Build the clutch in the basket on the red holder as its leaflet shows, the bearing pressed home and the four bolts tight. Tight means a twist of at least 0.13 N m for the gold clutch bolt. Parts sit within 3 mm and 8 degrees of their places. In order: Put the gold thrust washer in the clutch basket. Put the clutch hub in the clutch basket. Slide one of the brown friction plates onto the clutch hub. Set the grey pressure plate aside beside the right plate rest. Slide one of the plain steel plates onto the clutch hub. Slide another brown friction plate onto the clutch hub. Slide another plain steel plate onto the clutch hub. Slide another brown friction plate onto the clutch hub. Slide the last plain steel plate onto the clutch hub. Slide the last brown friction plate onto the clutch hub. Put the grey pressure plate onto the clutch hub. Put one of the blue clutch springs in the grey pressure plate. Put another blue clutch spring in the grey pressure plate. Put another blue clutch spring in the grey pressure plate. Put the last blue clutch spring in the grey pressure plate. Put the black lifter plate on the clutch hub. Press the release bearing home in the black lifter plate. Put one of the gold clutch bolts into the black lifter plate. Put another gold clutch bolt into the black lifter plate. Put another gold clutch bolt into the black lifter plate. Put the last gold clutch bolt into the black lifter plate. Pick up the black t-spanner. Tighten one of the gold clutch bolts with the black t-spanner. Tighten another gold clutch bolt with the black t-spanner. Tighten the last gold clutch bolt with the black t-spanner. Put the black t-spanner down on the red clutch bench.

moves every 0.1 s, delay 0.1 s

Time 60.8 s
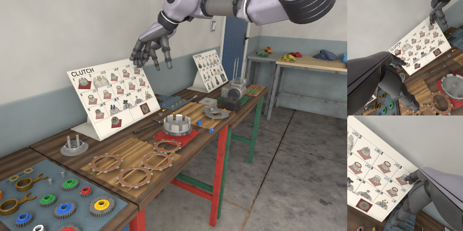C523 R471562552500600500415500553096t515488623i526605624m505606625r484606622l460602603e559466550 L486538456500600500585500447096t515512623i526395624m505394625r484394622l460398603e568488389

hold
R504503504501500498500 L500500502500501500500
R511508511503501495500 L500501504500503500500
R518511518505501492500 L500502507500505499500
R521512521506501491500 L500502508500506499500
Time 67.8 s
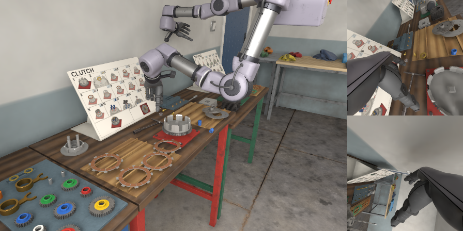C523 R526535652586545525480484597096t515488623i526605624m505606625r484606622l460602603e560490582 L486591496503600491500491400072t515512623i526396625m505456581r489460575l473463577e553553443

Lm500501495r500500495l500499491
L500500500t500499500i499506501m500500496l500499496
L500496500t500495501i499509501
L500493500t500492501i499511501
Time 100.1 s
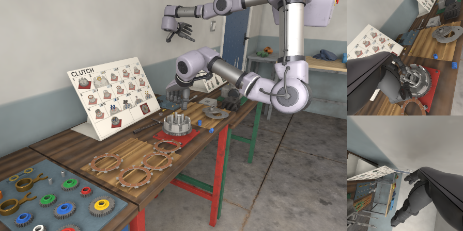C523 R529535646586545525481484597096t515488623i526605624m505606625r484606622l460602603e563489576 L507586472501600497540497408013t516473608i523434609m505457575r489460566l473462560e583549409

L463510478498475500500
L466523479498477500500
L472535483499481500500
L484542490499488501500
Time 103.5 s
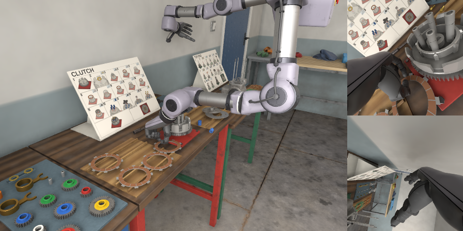C523 R529535646586545525481484597096t515488623i526605624m505606625r484606622l460602603e563489576 L489618461503600494574494433000t516466609i522444610m505456573r489460565l473462559e577551414

Lt501490495i499509495m500500497r500500497l500500498
Lm500500497r500500497l500500498
Lt502490495m500500497r500500497l500500498
Lm500500497r500499497l500500498
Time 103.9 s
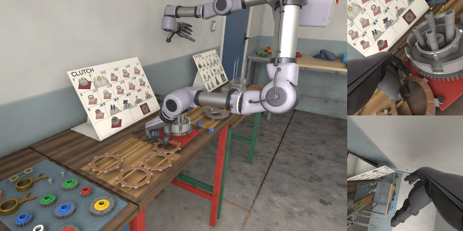C523 R529535646586545525481484597096t515488623i526605624m505606625r484606622l460602603e563489576 L489618461503600495574494433000t515465608i522444610m505456569r489460561l473462555e577551414

L500497500
L500494499501500500500t502493497i500507496m500500497r500499497l500499498
L500493498m500500497
L500493499501500499500r500499498l500499498
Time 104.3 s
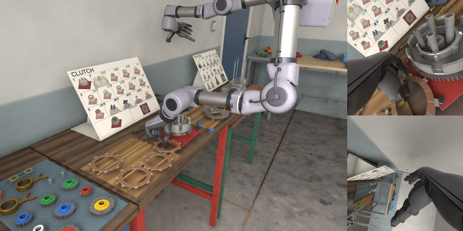C523 R529535646586545525481484597096t515488623i526605624m505606625r484606622l460602603e563489576 L489617461503600495574495433000t515465609i522444610m505456566r488459558l473462553e577551413

Lm500499498l500499499
L500499500
hold
hold
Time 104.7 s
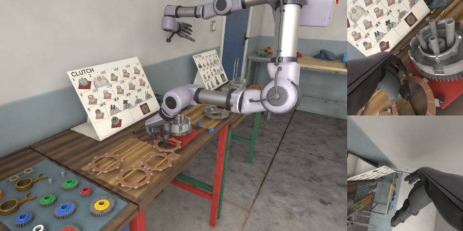C523 R529535646586545525481484597096t515488623i526605624m505606625r484606622l460602603e563489576 L490615460503600496574495433001t515465609i522444610m505455563r488458556l472461551e577550412

L497497499
L495493499
L496484499
L498476500
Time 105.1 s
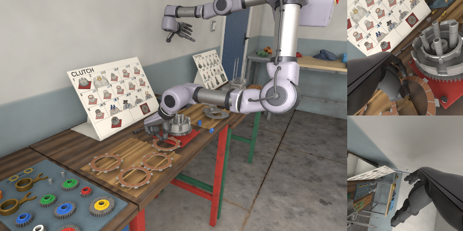C523 R529535646586545525481484597096t515488623i526605624m505606625r484606622l460602603e563489576 L488613460503600496574495433001t515465609i522444609m505455563r488458556l472461551e576550411

L500472500
L500470500
L501461501501502500500
L503454505501504500500
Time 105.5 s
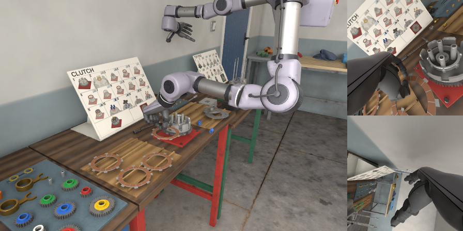C523 R529535646586545525481484597096t515488623i526605624m505606625r484606622l460602603e563489576 L488600460503600496574495433001t515466609i522444609m505455563r488458556l472461551e574548406

L510461516502513501500t502492496r500499500l500499499
L518476527503523501500t502491495i499508496
L523488534504528501500t503490495
L523496535504528501500t503489495i499509495
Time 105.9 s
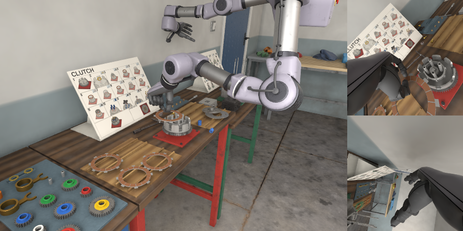C523 R529535646586545525481484597096t515488623i526605624m505606625r484606622l460602603e563490576 L494586468501600499556499417001t515465609i522444610m505455563r488457556l472460551e572546401

L523500535504529500500
L523501535505529500500
L522502535505529499500
L521506532504527499500
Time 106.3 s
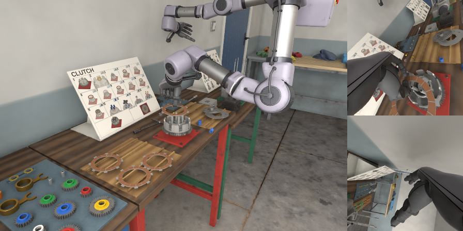C523 R529535646586545525481484597096t515488623i526605624m505606625r484606622l460602603e563489576 L504585483500600505517505402000t515465609i522444610m505455563r488457556l472460551e573551413

L515513524503519499500
L507518513502510499500
L502513504
hold
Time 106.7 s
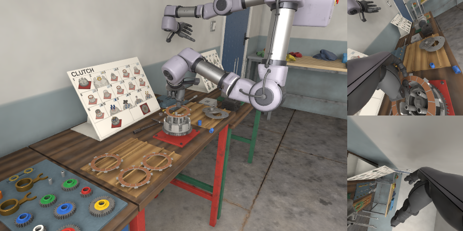C523 R529535646586545525481484597096t515488623i526605624m505606625r484606622l460602603e563489576 L509591492502600508493508401000t515465609i522444610m505455563r488457556l472460551e573554425

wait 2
L500501500
L500501501499500499500
L501502501
L500504500499501500500
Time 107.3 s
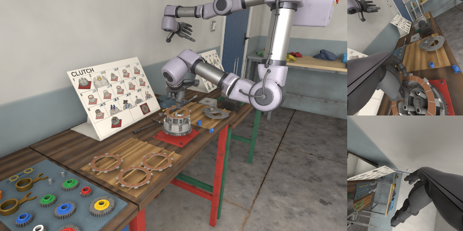C523 R529535646586545525481484597096t515488623i526605624m505606625r484606622l460602603e563489576 L509592492503600507493508401000t515465609i522444610m505455563r488457556l472460551e573554426

L500506499
L500506500
L500505501
L500505500
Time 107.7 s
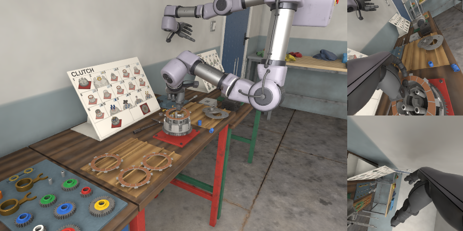C523 R529535646586545525481484597096t515488623i526605624m505606625r484606622l460602603e563489576 L509594492503600507492507401000t515465609i522444610m505455563r488457556l472460551e573554427

L500505500
L500506500
L500506500
L500505500
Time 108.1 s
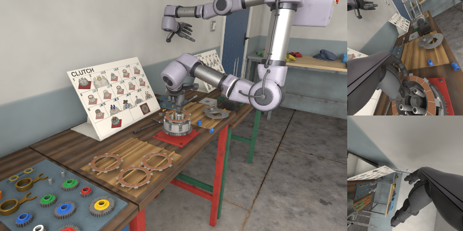C523 R529535646586545525481484597096t515488623i526605624m505606625r484606622l460602603e563489576 L509596492503600507492507401000t515465609i522444610m505455563r488457556l472460551e574555428

L500505500
L500506500
L500506500
L500506500
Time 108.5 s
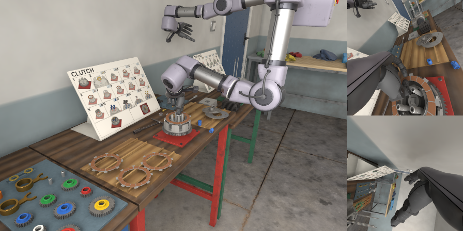C523 R529535646586545525481484597096t515488623i526605624m505606625r484606622l460602603e563489576 L509599492503600507492507401000t515465609i522444610m505455563r488457556l472460551e574555428

L500505500
L500505500
L500504500
hold
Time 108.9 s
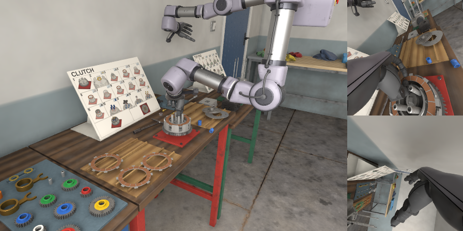C523 R529535646586545525481484597096t515488623i526605624m505606625r484606622l460602603e563489576 L509601492503600507492507401000t515465609i522444610m505455563r488457556l472460551e574555428

L500501500
hold
hold
Lt502494497i500505497
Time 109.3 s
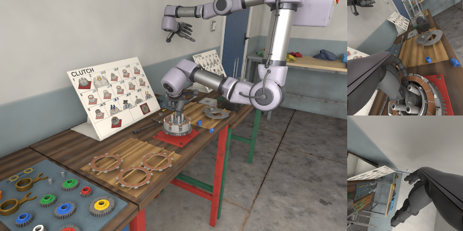C523 R529535646586545525481484597096t515488623i526605624m505606625r484606622l460602603e563489576 L509602492503600507492507401000t515465609i522444610m505455563r488457556l472460551e574555428

Lt500499500i500501500
Lt500501500i500499500
hold
Lt500502500i500498500
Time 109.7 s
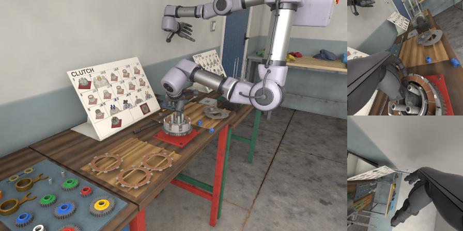C523 R529535646586545525481484597096t515488623i526605624m505606625r484606622l460602603e563489576 L509602492503600507492507401001t515466609i522444610m505455563r488457556l472460551e574555428

Lt500502500i500498500
Lt500505500i500495500m500500501
Li500494500m500501505r500502504l500501504
Lt500503499m500500506r500503506l501503505
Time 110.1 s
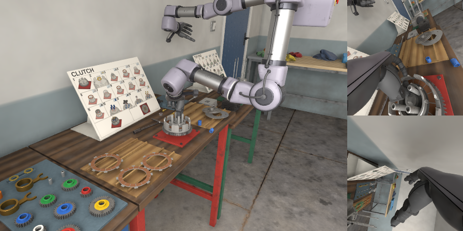C523 R529535646586545525481484597096t515488623i526605624m505606625r484606622l460602603e563489576 L509602492503600507492507401005t515468609i522441610m505455563r488457556l472460551e574555428

Lt500500499m500500506r500503507l501502506
Lm500500506r500501506l500501505
Lm500501505
Ll500500502
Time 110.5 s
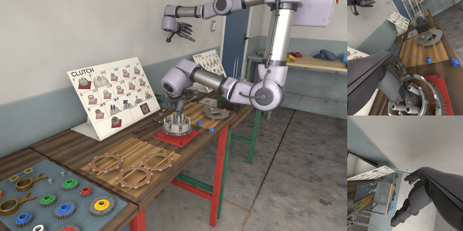C523 R529535646586545525481484597096t515488623i526605624m505606625r484606622l460602603e563489576 L509602492503600507492507401009t515470608i522437610m505456571r489460564l473462557e574555428

Lr500500501
Lm500500501
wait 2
L500490500
L500480500t500502500i500498500
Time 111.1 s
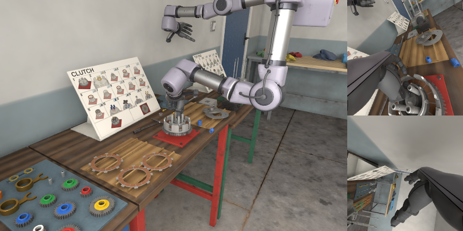C523 R529535646586545525481484597096t515488623i526605624m505606625r484606622l460602603e563489576 L509601492503600507492507401009t515470608i522437610m505457574r489460566l473462559e574555428

L500475500t500505500i500495500
L500474500t500506500i500494500
L500474500
L500478500
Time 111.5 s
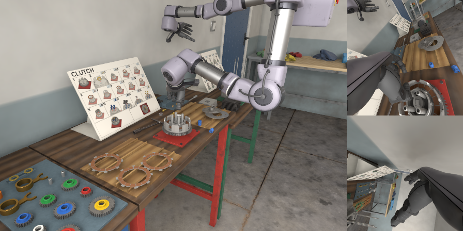C523 R529535646586545525481484597096t515488623i526605624m505606625r484606622l460602603e563489576 L509591492503600507492507401016t515475608i523432610m505457574r489460566l473462559e573554427

L500486500
hold
hold
hold
B500498500
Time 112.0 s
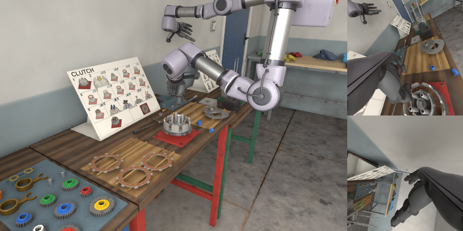C523 R529535646586545525481484597096t515488623i526605624m505606625r484606622l460602603e563489576 L509586492503600507492507401018t515476608i523430610m505457574r489460566l473462559e572554426

B498491500
B496479500
B494467500
B493457500
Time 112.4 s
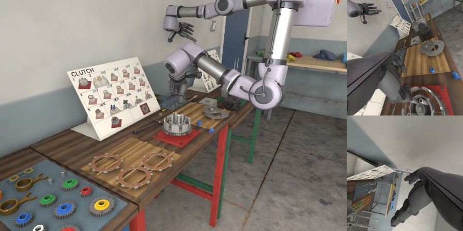C523 R532535650586545525481484597096t515488623i526605624m505606625r484606622l460602603e565489578 L513586496503600506492507401018t515476608i523430610m505457574r489460566l473462559e574554429

B491450501
B490444501
B489438501
B489435500
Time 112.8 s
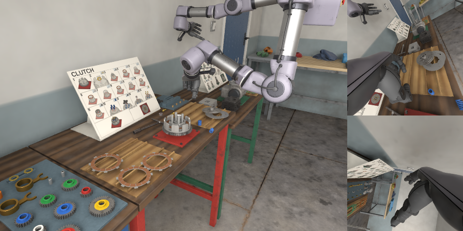C523 R548535667586545525480484597096t515488623i526605624m505606625r484606622l460602603e580489594 L529586512503600507492507401018t515476608i523430610m505457574r489460566l473462559e589554445

L500500501 B489434500
B489434501
B489438501
B490444501
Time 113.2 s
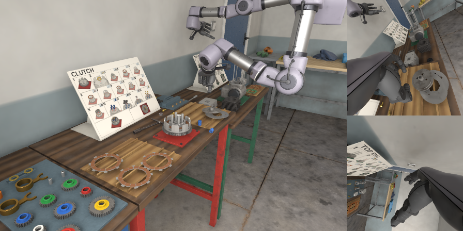C523 R567535689586545525480483597096t515488623i526605624m505606625r484606622l460602603e599490616 L548586534503600507493507401018t515476608i523430610m505457574r489460566l473462559e608554466

B491450500
B492457500
B494465500
B496476501
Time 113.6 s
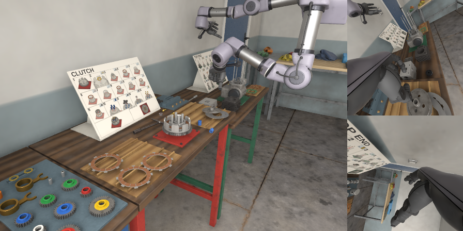C523 R581535704586545525480484597096t515488623i526605624m505606625r484606622l460602603e614489632 L562586550503600507493507401018t515476608i523430610m505457574r489460566l473462559e624554483

B498488500
hold
hold
hold
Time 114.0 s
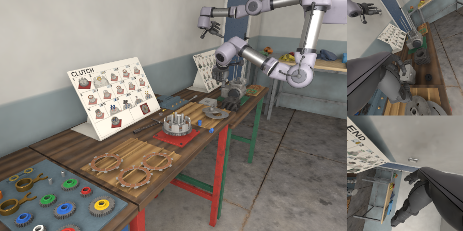C523 R584535708586545525480484597096t515488623i526605624m505606625r484606622l460602603e619489637 L566586553503600507493507400018t515476608i523430610m505457574r489460566l473462559e628554488

hold
hold
L494507496498497500500
L487515491495493500500
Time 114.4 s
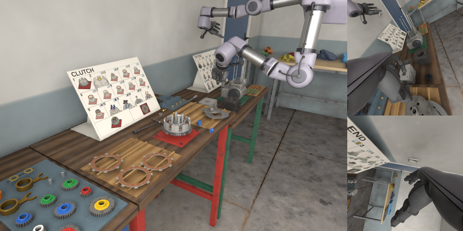C523 R584535708586545525480484597096t515488623i526605624m505606625r484606622l460602603e618489637 L565586553503600506493507400018t515476608i523430610m505457574r489460566l473462559e628554488

L480523486492489501500
L476528484491487501500
L476532484491488500500
L479532486492490500500
